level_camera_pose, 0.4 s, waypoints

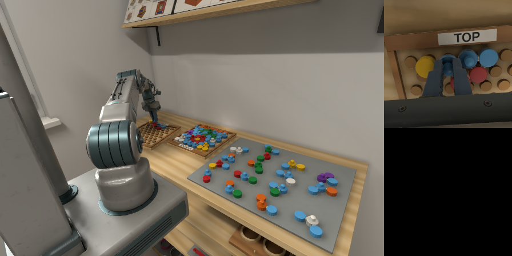R -274 458 1198, 7 99 13, 86 1 -51, 12. Base. Camera 524, -4 41 91, 100 9 0
R431614549507599513586501449012 B500500500

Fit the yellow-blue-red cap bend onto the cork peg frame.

R431620549507599513586501449000 B501500500
